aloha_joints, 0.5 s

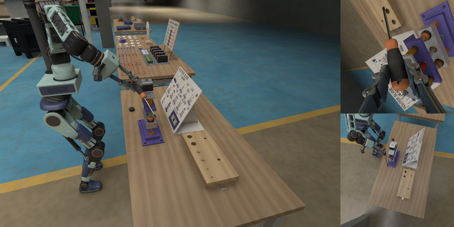R joints 71 40 3 69 47 68 17, 434 -535 350, 71 10 -70, -69 28 -66, 31. Torso joints 358. Base. Camera 369 -1349 699, 23 82 -53, 96 -27 0
[1.248, 0.698, 0.046, 1.204, 0.824, 1.183, 0.292, 0.23, 0.358, 0.000, 0.000, 0.000]

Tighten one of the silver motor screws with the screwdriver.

[1.166, 0.696, -0.043, 0.966, 0.916, 1.407, 1.304, 0.14, 0.358, 0.000, 0.000, 0.000]
